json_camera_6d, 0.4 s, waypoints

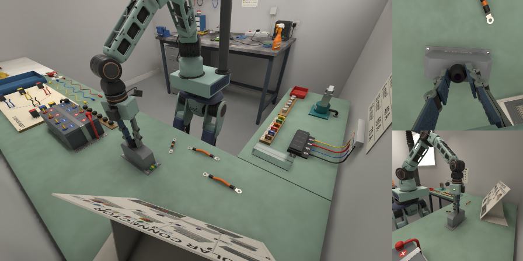R -241 39 681, 5 77 63, 95 16 -28, 32. Base. Camera 1406, -4 -78 -62
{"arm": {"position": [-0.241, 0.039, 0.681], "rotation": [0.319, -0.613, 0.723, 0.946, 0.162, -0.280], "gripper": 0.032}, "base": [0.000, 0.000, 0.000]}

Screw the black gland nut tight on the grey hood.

{"arm": {"position": [-0.240, 0.041, 0.680], "rotation": [0.922, -0.278, 0.270, 0.384, 0.563, -0.732], "gripper": 0.024}, "base": [0.000, 0.000, 0.000]}
